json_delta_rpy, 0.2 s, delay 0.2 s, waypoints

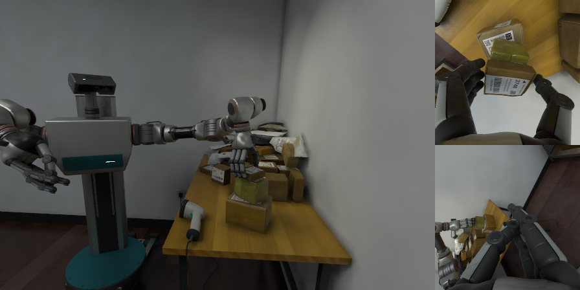R 707 26 288, 49 73 -48, 23 -64 -73, 0, tips 0 26 136, 23 9 155, 0 33 156, -23 9 155. L 605 594 211, 13 13 -98, -47 88 6, 88, tips 0 56 144, 23 -47 147, 0 -49 146, -23 -53 147. Base. Camera 1297 212 474, -92 34 -21, 34 94 2

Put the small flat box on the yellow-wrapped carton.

{"right": {"position": {"x": -0.1, "y": -0.5, "z": -0.1}, "rotation": {"roll": 0.1, "pitch": 0.7, "yaw": -0.6}, "thumb": {"thumb_x": 0.0, "thumb_y": 4.4, "thumb_z": -4.4}, "index": {"index_x": 0.0, "index_y": -0.1, "index_z": 0.0}, "middle": {"middle_x": 0.0, "middle_y": -13.9, "middle_z": 0.1}, "ring": {"ring_x": 0.0, "ring_y": 0.2, "ring_z": -0.4}}, "left": {"position": {"x": 0.1, "y": -0.1, "z": 0.2}, "rotation": {"roll": 0.1, "pitch": 0.0, "yaw": 0.0}, "grip": 0.88, "thumb": {"thumb_x": 0.0, "thumb_y": 9.5, "thumb_z": 0.1}, "index": {"index_x": 0.0, "index_y": -15.9, "index_z": 0.0}, "middle": {"middle_x": 0.0, "middle_y": -13.9, "middle_z": 0.0}, "ring": {"ring_x": 0.0, "ring_y": -12.3, "ring_z": 0.0}}, "base": {"forward": -0.3, "left": 0.1, "turn_left": 0.0}}
